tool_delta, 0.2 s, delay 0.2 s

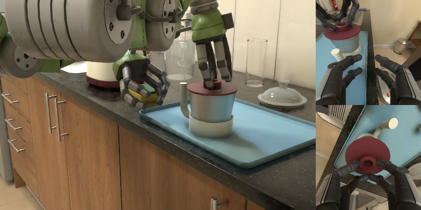R 135 206 833, 24 97 -6, 28 -1 96, 33, tips 19 -25 147, 18 24 147, -18 7 141, -18 -7 141. L -14 260 882, 49 51 -71, -83 1 -56, 29, tips 19 22 147, 18 -23 146, -18 -22 147, -18 23 146. Base. Camera 333, 0 30 95, 100 1 0

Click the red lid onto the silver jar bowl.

R497498501500500500485t500517494i498477492m500497498r500504498 L500500500500500500501t500500499i500500501m500500500r500500500 B500500500
